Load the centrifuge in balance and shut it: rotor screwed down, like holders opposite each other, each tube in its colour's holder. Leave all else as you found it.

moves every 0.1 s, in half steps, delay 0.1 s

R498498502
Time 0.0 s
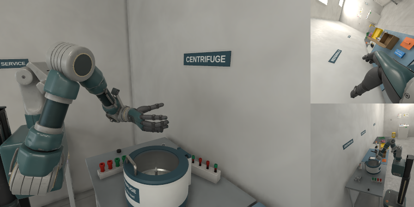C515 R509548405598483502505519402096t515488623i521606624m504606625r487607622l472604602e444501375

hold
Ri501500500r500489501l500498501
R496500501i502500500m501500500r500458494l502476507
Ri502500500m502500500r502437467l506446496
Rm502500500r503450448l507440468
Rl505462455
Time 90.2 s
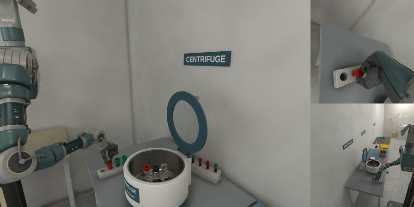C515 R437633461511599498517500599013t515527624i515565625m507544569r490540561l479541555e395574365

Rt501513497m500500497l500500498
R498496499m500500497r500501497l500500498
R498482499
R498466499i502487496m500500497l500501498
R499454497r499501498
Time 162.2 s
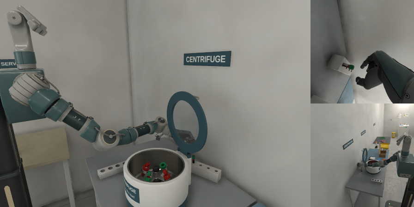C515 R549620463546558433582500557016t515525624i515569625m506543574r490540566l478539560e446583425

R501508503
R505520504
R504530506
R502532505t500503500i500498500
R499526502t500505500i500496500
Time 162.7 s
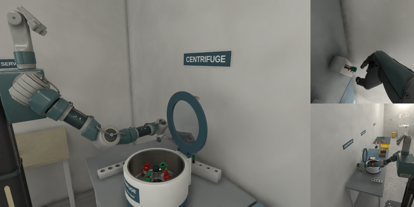C515 R551625464546558433582500557016t515525624i515569625m506543574r490540566l478539560e446582429

R497518501t500505500i500496500
R496510501t500505500i500496500
Rt500504500i500495500
Rt500504500
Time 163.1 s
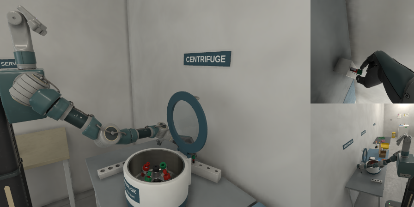C515 R551628464546558433582500557008t515531624i515564625m506543574r490540566l478539560e446582430

Rt500504500i500495500
Rt500505500i500495500
Rt501503499i501496499
Rt501508497i501492497m500500498r500500498l501501498
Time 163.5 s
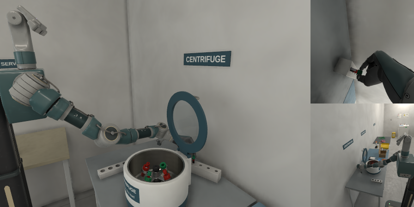C515 R551628464546558433582500557004t515534625i515561626m506543574r490540566l478539560e446582430

Rt501513495i502487495m500500497r500500497
Rt501514495i502487495m500500497l501501497
Rt501514495i502486495m500500497r500500497
Rm500500497r500500497l500500498
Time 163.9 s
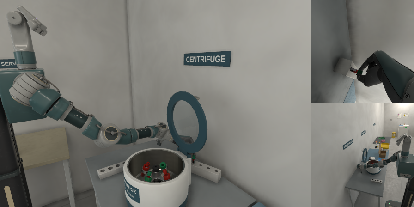C515 R551628464546558433582500557002t515535624i516559625m506544571r490540563l479540557e446582430

Rm500500497r500500497l500500498
R496496499m500500497r500500497l500500498
R496482499
R498466499m500500497r500501497l500501498
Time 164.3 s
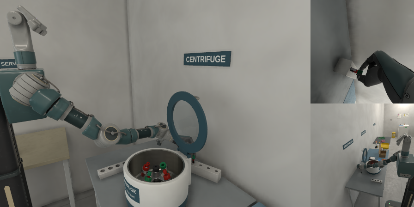C515 R551628464546558433582500557002t515535624i516559625m506544567r490540559l479540554e446582429

R497450501
R497444503m500500497l500501498
R488452510r499501499l500501498
R477464517
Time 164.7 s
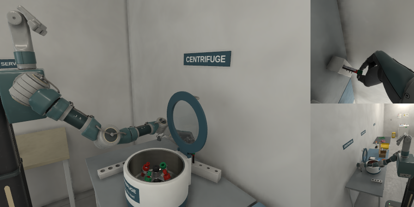C515 R551619464546558433582500557002t515535624i516559625m506544564r490541557l478541552e447582427

R456468529m500501499r500501499
R435460532
R412446526
R399436515
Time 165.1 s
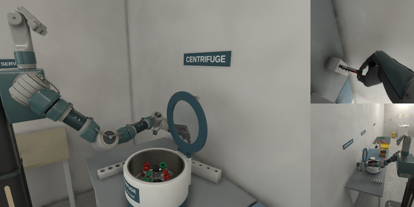C515 R540611470547558433582500557002t515535624i516559625m506545563r490542556l478542551e442587425

R394434500501502498500
R395434486501504498500e473526467
R396434471508514496500e474524472
R398438457515524493500
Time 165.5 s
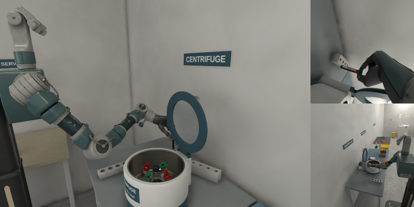C515 R519598469547558433583498556002t515535624i516559625m506545563r490542556l478542551e436593419

R406446441522530491500
R414454425525534490500
R434470406525536490500e454528469
R455488395524534492500e431538480
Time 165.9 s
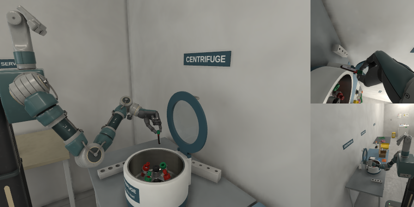C515 R500588456537567436592485537002t515535624i516559625m506545563r490542556l478542551e427600412

R483512386524534492500e425538479
R504530387522534491500
R521538399518528492500
R528536421511518493500
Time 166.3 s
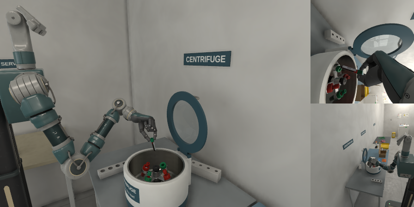C515 R497591433527576441596475511002t515535624i516559625m506545563r490542556l478542551e415605406

R523530447506510496500
R515520469
R505508487
hold
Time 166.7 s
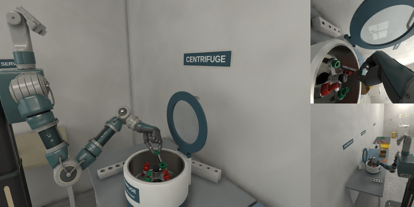C515 R502597423524578443596473504002t515535624i516559625m506545563r490542556l478542551e413606401

hold
hold
R504506506502500501500
R510516512
R512522515501500503500
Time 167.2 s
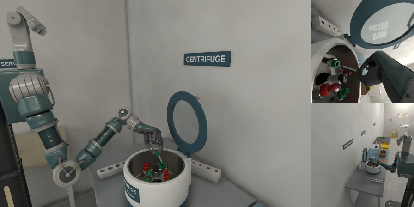C515 R503598423524579443596473504002t515535624i516559625m506545563r490542556l478542551e413606402

R508524513
R507534515500498500500
R507544517
R508546518
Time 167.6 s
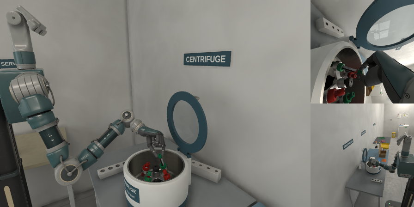C515 R506605426524579443596474504002t515535624i516559625m506545563r490542556l478542551e412606403

R509542516
R506530513
R502518507
R501506504
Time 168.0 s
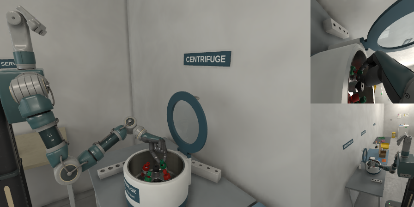C515 R508613429524579443596474504002t515535624i516559625m506545563r490542556l478542551e411606405

hold
R497498501
hold
Rt502510497i502489496
Rt501503499i501496499
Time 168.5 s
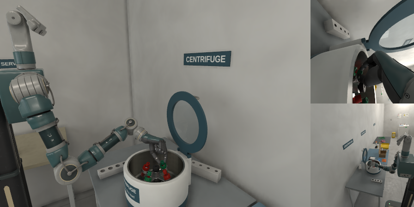C515 R508613430524579444596474504003t515535624i516559625m506545563r490542556l478542551e411606405

Rt500499500i500501500
Rt500499500i500501500
Rt500499500i500502500
Rt500498500i500502500
Rt500494500i499505500m500500502r500499501l500499501
Rt500494500i499506500m500501504r500497503
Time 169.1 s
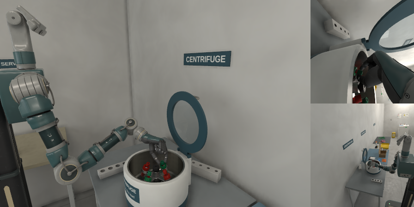C515 R508613430524579444596474504007t515532624i516563625m506545563r490542556l478542551e411606405

R496494501t500495500m500500505r500499506l501498505
R494482498m500499505r500499505l501499504
R493468495m500499503l501498504e511494493
R496462494m500500502r500500502l500500504
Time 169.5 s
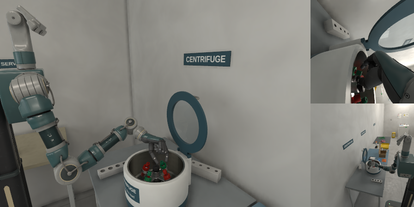C515 R507611429524579444596474504015t515526624i515568625m507544569r490540562l479540555e412606404

R498466495m500500502r500500502l500500504
R496480499r500500502l500500502
Rm500500502r500500502l500500501
R497498501m500500502
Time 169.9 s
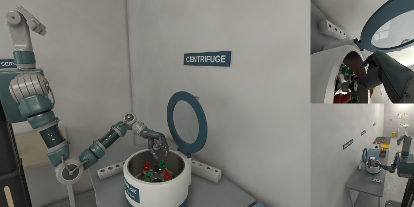C515 R507606428524579444596474504016t514526624i515568625m507544571r490540564l479539559e413605404

Rm500500502r500500502
R497498501e506498494
Rm500500502e525488466
R497496501e545474440
R500496500e557462429
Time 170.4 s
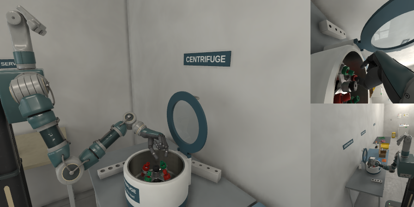C515 R507606429524579443596474504015t514526624i515568625m507544574r490540566l478539559e418603398

Re558454432
R497498501e556450437
R497496501503500499500e556446445
Re554444451
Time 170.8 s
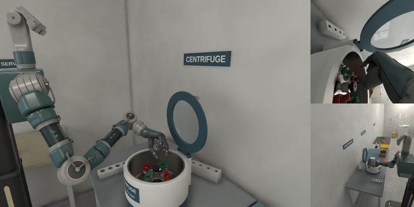C515 R507606428524579443596474505015t514526624i515568625m507544574r490540566l478539559e430593385

Re553442459
R499498502e551440465
Re549438471
R497496503e545438476
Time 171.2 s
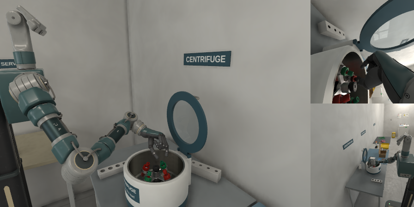C515 R507606428524579444596473504015t515526624i515568625m507544574r490540566l478539559e441581377

Re540442482
R497498501
hold
hold
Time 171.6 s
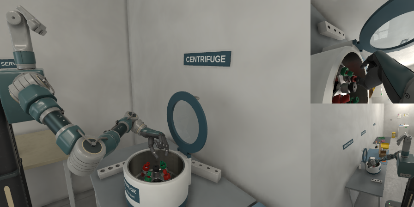C515 R507606428524579444596474504015t514526624i515568625m507544574r490540566l478539559e446573375

hold
R501482496t500502500i500497500
R505462491502500501500t501503500i501495499m500500499r500500499e509478486
R512436485505498504500t500501500i500498500m499500500e512462477
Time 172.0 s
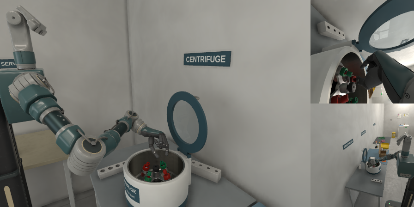C515 R508602428524579444596474504013t515527624i515566625m507544574r490540566l478539559e446571374

R516414480510494508500t500503499i500496499
R519390475520488516500t501508498i501492498m500500498r500501498l500500498
R521376471528484523500t500501500i500499500m501500500r499500500l501500500
R521370471533482527500t500497501i499504501m500500501
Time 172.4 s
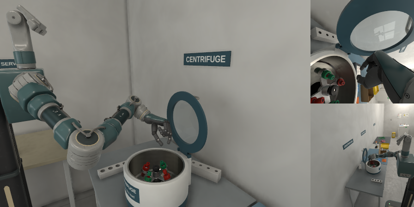C515 R512582423518588456598484509005t515533623i516560624m506544573r490540565l479539558e448560366

R523370476535482527500l500500501
R525370483534480529500r500500501
R527372489534480529500
R532376494534480529500
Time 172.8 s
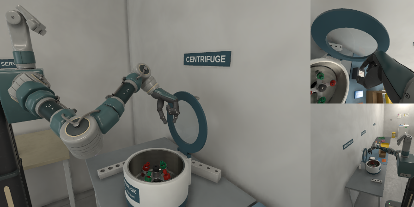C515 R517555419503598481598501520012t515528624i515565625m506544575r490540566l478539559e452549365

R539380503537480528500
R548388519535480527500e554440570
R557402535533480527500e553420578
R564432553529484525500e547420589
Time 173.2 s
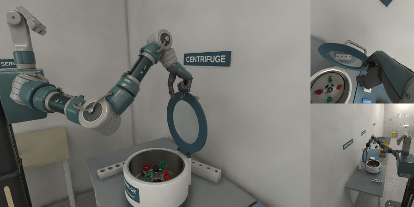C515 R527532424484599505592514537012t515528624i515565625m506544575r490540566l478539559e463537379

R568460565526486522500
R566492572520490516500
R558512570514494509500
R541520553
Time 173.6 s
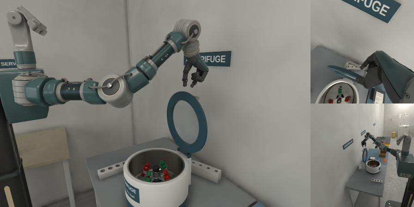C515 R541527438470594518586519547012t515528624i515565625m506544575r490540566l478539559e469523399

R524516534502500501500
R510510514
R501506504
hold
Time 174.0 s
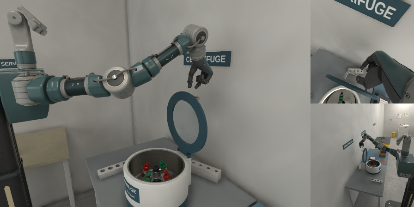C515 R545529442469593519586519547012t515528624i515565625m506544575r490540566l478539559e470520404

hold
hold
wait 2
R493500502
hold
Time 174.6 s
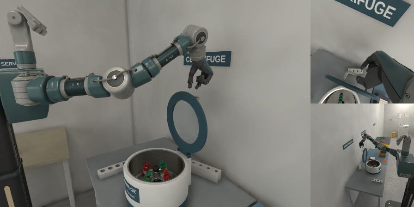C515 R545530443469593519586519547012t515528624i515565625m506544575r490540566l478539559e470520404

hold
hold
R491512495501500498500
R488528492
R491538490501500498500
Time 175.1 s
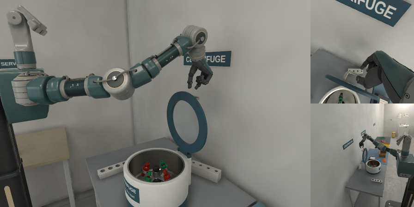C515 R544532442470594519586518547012t515528624i515565625m506544575r490540566l478539559e469525401

R493538495t500503500i500498500
R493536502t500505500i500495500
R495530502
R496516501t500504500i501495500
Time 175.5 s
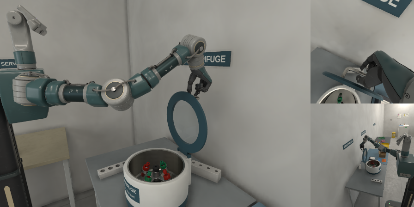C515 R544540441470594519586518547007t515531624i515562625m506544574r490540566l478539559e469531399

Rt500503500i501495500
Rt500499500i501495500
Ri500495500
Rt500501500i500499500
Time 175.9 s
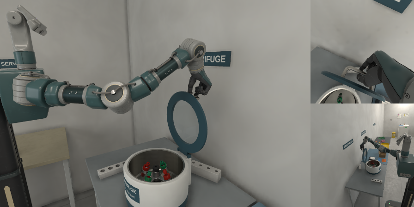C515 R544541441470594519586518547003t515533624i516557626m506544574r490540566l478539559e469532398

Rt501508498i501493497m500500499r500500499l501500499
Rt501515496i502487495m500500497r500500497l501500497
Rt502517494i503484493
Rt501516495m500500497r500500497l501500497
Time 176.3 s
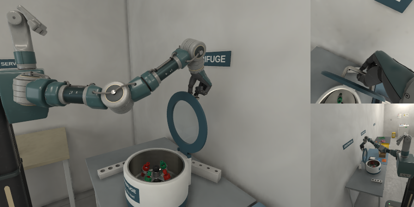C515 R544541441470594519586518547000t515535624i516555625m506544572r490540564l479539557e469532398

Rt501516495m500500497r500500497l501501497
Rm500500497
Rm500500497r500500497l500500498
Rm500500497r500501497l500500498
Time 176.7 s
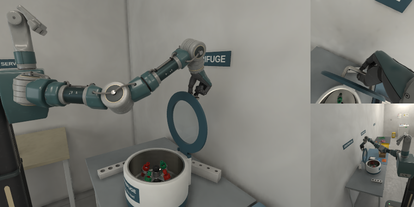C515 R544541441470594519586518547000t515535624i517555625m506544569r490540560l479540554e469532398

R495494502
Rm500500497r500501498l500501498
hold
Rm500500497r500501498
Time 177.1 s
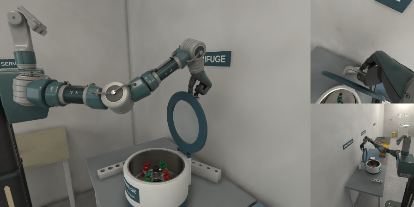C515 R544541441470594519586518547000t515535624i517555625m506544565r490541558l479541552e469532398

R496494501
R489492496501500496500t502516494m500501498r500501499l500501499
R474490489503500492500
R451488476507500486500
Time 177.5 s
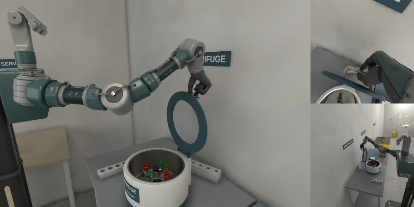C515 R542541440472594520587516547000t515536624i517556625m506545563r490542556l478542551e468535395

R429488462511500481500t502514495r499501499
R412492454515500476500e446566385
R406500449516500474500e427558372
R414504455513500475500e420530374
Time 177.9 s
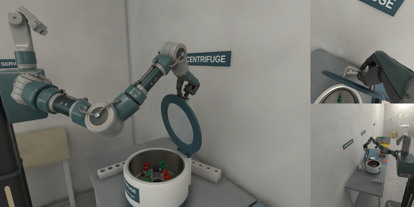C515 R527541432488595529588496548000t516536624i517556625m506545563r490542556l478542551e457548372

R435504468509500482500e431498397
R457504478507500487500e442482420
R464504481508500490500e445472429
R464504481508500490500e441468432
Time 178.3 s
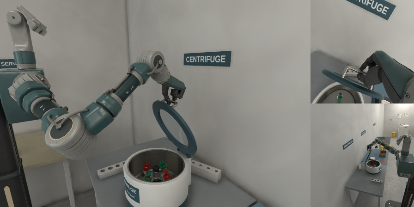C515 R517544427499594534587484547000t515536624i517556625m506545563r490542556l478542551e443546352

R462504482506498489500e447480447
R459506483506498489500e453514466
R457510483507498487500e458558487
R456514480507500487500e459584502
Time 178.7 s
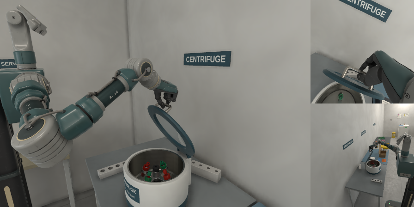C515 R510547423506592538585475547000t515536624i517556625m506545563r490542556l478542551e432549345

R455516478507500487500e458590511
R447526475508500484500e441604517
R431542467512500479500
R421558459513500475500
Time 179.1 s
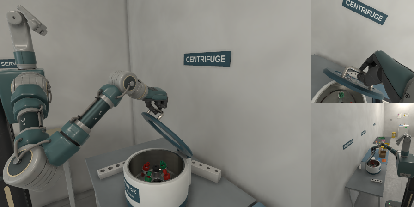C515 R500553418517588545581462544000t515535624i517556625m506545563r490542556l478542551e419571348

R421570459514500473500t504516495r500501500
R426576463514500473500
R432584465514500473500
R439590470514498473500
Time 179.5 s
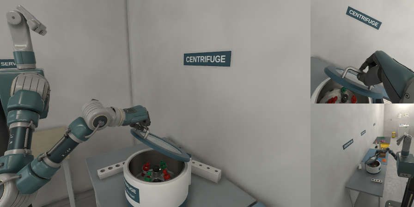C515 R487568411534577553571441539000t515535624i517555625m506545563r490543556l478542551e389594361

R446592474514498473500
R455584482513500477500
R468568489510500483500e431514550
R477550494509498486500e455500520
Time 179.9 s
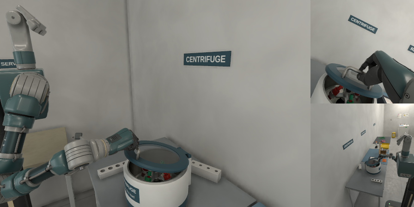C515 R479584407547565560560427532000t515535625i517555625m506545563r490543556l478542551e368601376

R482540496505498491500e471498509
R485532499505498493500e482500508
R485528499505498493500e485500507
R487524500504498495500t504517493i502486494e488498504
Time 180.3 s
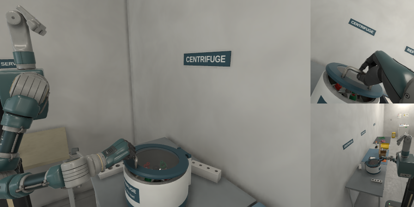C515 R478590405551559562554422530001t515535625i517555625m506545563r490543556l478542551e363601378

R489518500503498497500e492496499
R491514501501498496500e493494495
R491512501e494494494
R490512503501500498500e495498496
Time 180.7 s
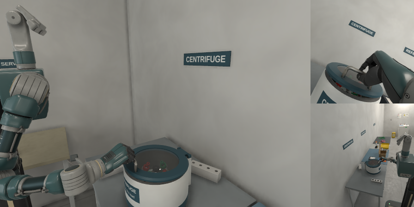C515 R477593405553557563552420529001t515535624i517555625m506545563r490543556l478542551e361600377

R490512503503500499500
R491512501
R493510502503498499500
R492510504
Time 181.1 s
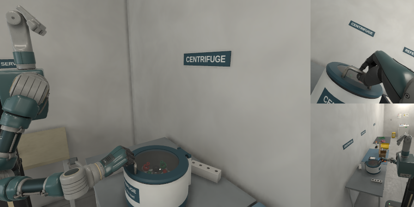C515 R477595405554555564551419528001t516535624i517555625m506545563r490543556l478542551e360600378

R492510504501498498500
R492512504501498498500
R492510504
R492510504503500499500
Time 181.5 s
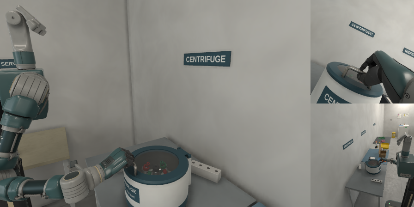C515 R476597405554554564550418527000t516536624i517557625m506545563r490543556l478542551e361601380

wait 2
R493504502t503513496i502483494
hold
Rt502506498i502491497
Rt500499500i501500500
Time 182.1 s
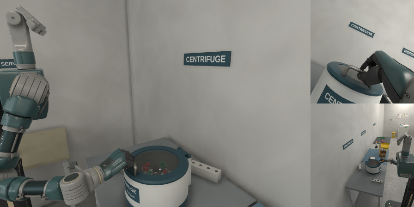C515 R476597405555553564549417526000t516538623i516558626m506545562r490543556l478542551e360602381

R494502504i501500500
Rt500498499i500500499
R496502505t500498500i500500499
Rt500497500i500501499
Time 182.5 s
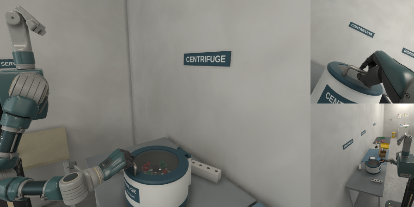C515 R476597405555553565549417526003t516536623i516562626m506545562r490543556l478542551e360601381

Rt500490501i500507499m500499504r500498504l500499503
Rt500489501i499510499r500499503
R494496498m500499508r500498507l501498506
R489488490t499496500i499503500m500499507r500500504l500499504
